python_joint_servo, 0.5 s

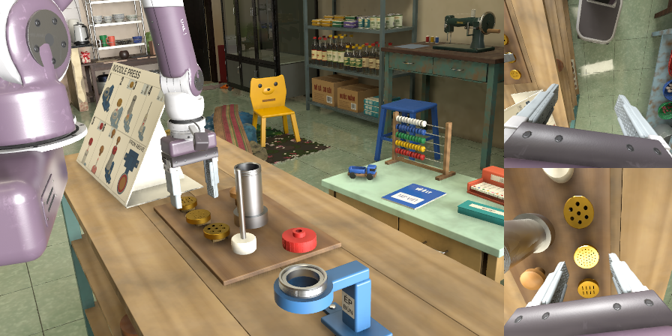R joints 32 51 14 100 0 15 -52, 390 -397 909, 0 0 -100, -34 94 0, 68. L joints -38 22 -11 114 0 55 38, 349 -40 1193, 0 0 -100, 0 100 0, 94. Torso joints 824. Base. Camera -552 -321 1287, 92 -19 -33, -22 -97 -6
right.servo_j([0.560, 0.883, 0.243, 1.743, -0.007, 0.269, -0.903])
right.gripper.move(0.068)
left.servo_j([-0.669, 0.388, -0.199, 1.992, 0.000, 0.961, 0.669])
left.gripper.move(0.094)
torso.move(0.824)
base.move(0.000, 0.000, 0.000)

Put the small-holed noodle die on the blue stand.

right.servo_j([0.562, 0.936, 0.248, 1.698, -0.008, 0.255, -0.905])
left.servo_j([-0.669, 0.389, -0.200, 1.991, 0.000, 0.961, 0.669])
